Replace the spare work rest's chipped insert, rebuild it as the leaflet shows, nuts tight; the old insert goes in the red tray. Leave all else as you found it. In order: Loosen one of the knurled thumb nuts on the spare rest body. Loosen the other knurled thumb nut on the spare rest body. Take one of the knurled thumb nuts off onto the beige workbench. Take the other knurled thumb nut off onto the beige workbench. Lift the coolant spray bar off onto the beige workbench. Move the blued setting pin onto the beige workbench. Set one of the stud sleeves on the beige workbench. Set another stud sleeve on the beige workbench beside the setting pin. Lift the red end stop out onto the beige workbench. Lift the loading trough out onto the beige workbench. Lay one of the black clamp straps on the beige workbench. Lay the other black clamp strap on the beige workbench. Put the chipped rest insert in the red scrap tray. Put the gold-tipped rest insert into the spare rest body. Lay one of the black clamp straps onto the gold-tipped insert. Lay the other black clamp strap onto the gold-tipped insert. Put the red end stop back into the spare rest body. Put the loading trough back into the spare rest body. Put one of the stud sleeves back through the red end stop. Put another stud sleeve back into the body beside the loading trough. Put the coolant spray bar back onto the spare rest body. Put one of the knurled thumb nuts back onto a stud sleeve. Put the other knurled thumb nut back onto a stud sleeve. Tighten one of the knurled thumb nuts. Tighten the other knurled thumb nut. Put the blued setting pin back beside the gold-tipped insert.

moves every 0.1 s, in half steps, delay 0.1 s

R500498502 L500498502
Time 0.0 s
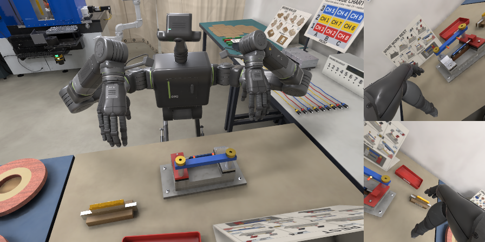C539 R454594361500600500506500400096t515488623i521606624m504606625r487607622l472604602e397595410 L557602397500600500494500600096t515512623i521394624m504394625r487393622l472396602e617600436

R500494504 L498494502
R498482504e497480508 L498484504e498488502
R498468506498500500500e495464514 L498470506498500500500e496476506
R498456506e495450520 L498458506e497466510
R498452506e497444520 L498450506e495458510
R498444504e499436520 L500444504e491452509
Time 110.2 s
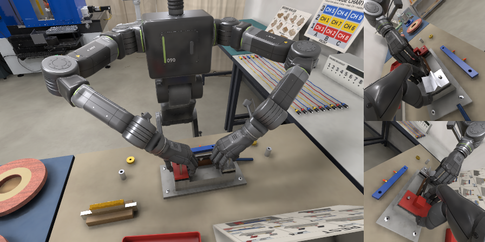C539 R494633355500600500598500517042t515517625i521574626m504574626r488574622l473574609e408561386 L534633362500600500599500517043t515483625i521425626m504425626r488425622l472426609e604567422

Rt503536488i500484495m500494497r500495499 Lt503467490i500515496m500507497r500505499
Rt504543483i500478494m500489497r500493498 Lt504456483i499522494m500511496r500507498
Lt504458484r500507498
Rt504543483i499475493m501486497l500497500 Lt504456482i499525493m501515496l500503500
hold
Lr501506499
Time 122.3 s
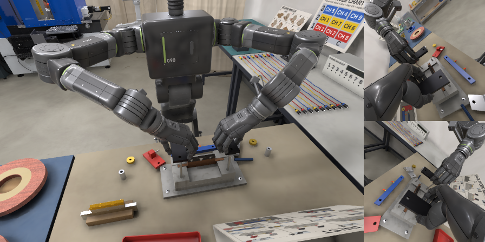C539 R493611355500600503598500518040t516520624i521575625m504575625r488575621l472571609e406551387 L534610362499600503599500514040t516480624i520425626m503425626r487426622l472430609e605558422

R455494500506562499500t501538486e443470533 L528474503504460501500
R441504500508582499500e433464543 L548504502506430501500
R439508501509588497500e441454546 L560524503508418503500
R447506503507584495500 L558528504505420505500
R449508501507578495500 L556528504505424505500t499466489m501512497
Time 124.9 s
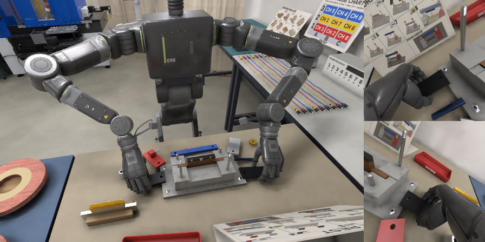C539 R464651354519598503520499402050t514515624i521580626m504580625r487581622l472577609e385565401 L566651362483599497487500599051t515486625i521421626m504420626r487420622l472423610e619572442

Rt501500500m500505500r500499500 Lt501500500l500497500
Rt500501500 Lt500499500
Lt500499500
hold
Rm501500500
hold
R500496502m500499500 L500496502
R500482502m500498500 L500482502
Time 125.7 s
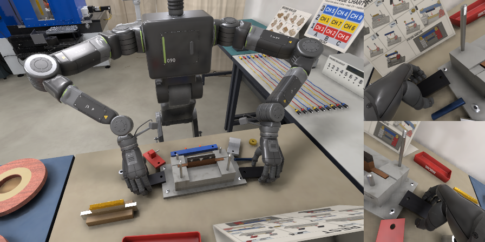C539 R464651354518598503520499402059t515511624i521582626m505587625r487583622l472585609e385565401 L566651362483599497487500599057t515489625i521417626m504417626r487417622l472415610e619572442

R500462502 L502464502498502500500
R500426502m500497500 L511430508498512498500
R500396502m500496500e485444518 L522404516501526496500e522440534
R504386503e485438516 L534402526501540494500e525426543
R507394505500500502500e494444511 L543416532501550494500
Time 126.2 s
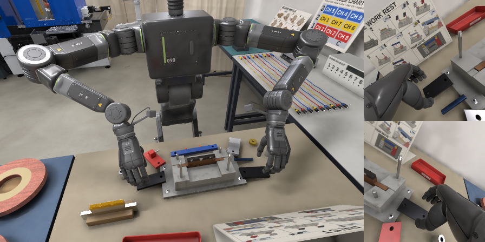C539 R464635354519598503520499402057t515511624i521582626m504583625r487583622l472585609e382558403 L569636364485599499499501600057t515489625i521417626m504417626r487417622l472415610e622565447

R513406506500498502500t500503500i500498500m500497500r500497500l500498500e499454508 L547430533499556494500
R533420508499496504500t500508500i500492500m500492500r500492500l500492500e514458492 L547438533497558493500
R553438511499496506500t500512500i500488500m500488500r500488500l500489500e535460474 L549448535497560491500
R567448514499494508500t500511500i500488500m500488500r500489500l500489500 L551452535497562491500
R588462518498492510500t500503499i500498499m500499499r500494500l500494500 L556450540495570493500e510514536
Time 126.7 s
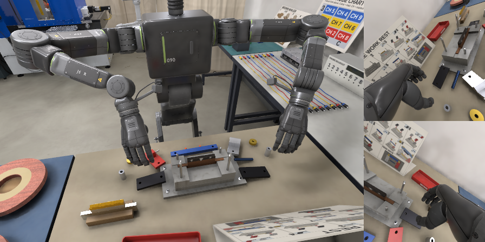C539 R471615356515599502522499403037t515520625i521573626m504572626r487573622l472575609e384546402 L581620373493600503546500589057t515489625i521417626m504417626r487417622l472415610e627555460

R612480522498490512500t500499500i500498500m500499500r500499500l500500499 L563444548493578493500
R629492527498490512500t500503500i500498500m500498500r500499500l500498500e630472434 L557450545493570493500
R635498528496488513500t501514497i500491498m500495499e647476441 L541460532495552495500
R621516526496490513500t500501500i500499500m500499500l500499500e640492454 L523478518498530498500
R602542522496490509500t500501500i500499500m499500500l500499500e626520465
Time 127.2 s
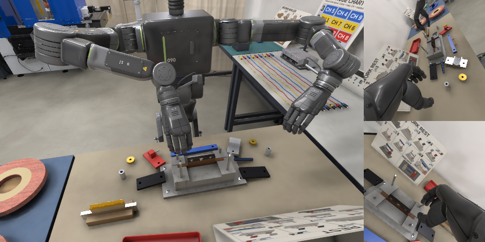C539 R501611362504600501531500405021t516530623i521565624m504567625r487568622l472570609e412539388 L595609381499600499585501552057t515489625i521417626m504417626r487417622l472415610e629557467

R566554516497494506500t501511497i500494499m500497499e583528478
R529550509t500499500i499500500m499500500
R504530503t499496501i500503500m500500501
R498510502t499492502i500505501
R498500502
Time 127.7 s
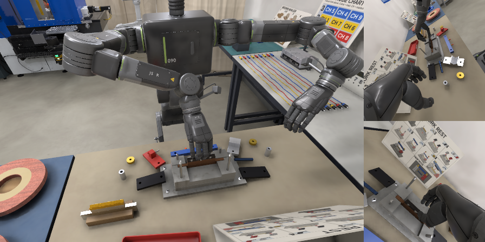C539 R513622364500600500534500406024t515528624i521566625m504567625r487568622l472570609e430544382 L595609382499600500587501550057t515489625i521417626m504417626r487417622l472415610e629557467

hold
hold
R498514502500498500500
R496530501
R496542501
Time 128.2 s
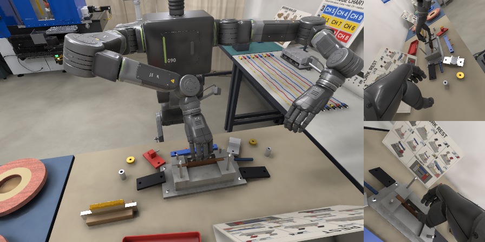C539 R513624364500600500535500406026t515527624i521567625m504567626r487568622l472570609e431545382 L595609382499600500587501550057t515489625i521417626m504417626r487417622l472415610e629557467

R498540502
R498538502e513524496
R498532502e509514497
R498518502e504508499
Re504508499
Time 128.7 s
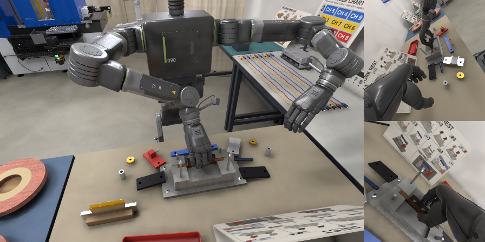C539 R513634364500600500535500406026t515527624i521567625m504567626r487568622l472570609e432551381 L595609382499600500587501550057t515489625i521417626m504417626r487417622l472415610e629557467

Le500498500
Rt500502500i500498500m500496499r500497500l500497500
Rt500505500i500496500m500494499r500495500l500495500
Ri500495500r500495500l500495500
Rt500504500i500495500m500496500r500495500l501494500
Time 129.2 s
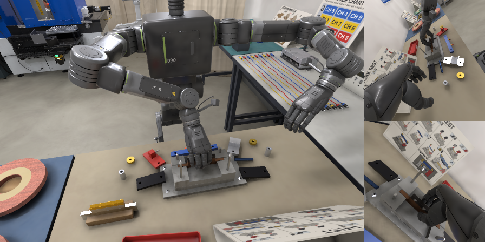C539 R513634364500600500535500406019t515529624i521565625m504563625r487565622l472566609e432553381 L595609382499600500587501550057t515489625i521417626m504417626r487417622l472415610e629557467

Rt500503500i500495500m500496500r500495500l501494500
Rt500503500i500495500m500496500r500494500l500494500
Rt500504500i500495500m500496500r500494500l500495500
Rt500504500i500499500m500496500r500494500l500495500
Rt500499500i500500499m500496500r500494500l500495500
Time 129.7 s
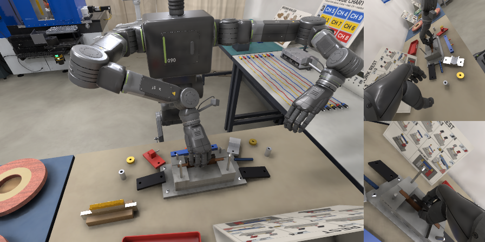C539 R513634364500600500535500406009t515534624i521559626m504557625r487556622l472557609e432552381 L595609382499600500587501550057t515489625i521417626m504417626r487417622l472415610e629557467

Rm500498500
Rt501510497i500492498m500499499
Rt502520494i499488497m500496498r501497499
Rt502519494
Ri499489496m501495498r501497498
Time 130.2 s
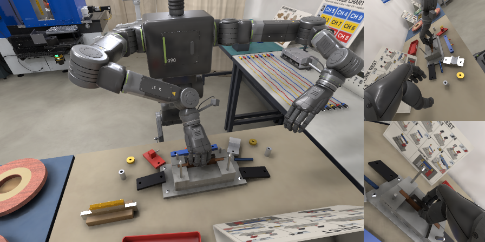C539 R513634364500600500535500406006t516536624i521558626m504556625r487552622l472553609e432552381 L595609382499600500587501550057t515489625i521417626m504417626r487417622l472415610e629557467

Ri500488496r501496498
Rt501519492i500487495
Rt501520492
hold
R500494502t501521492i499487495m500495497
R498488502
R498480502t502523491i499486494m500494497
R500470502t502524490i499485494
R500462502e497470504
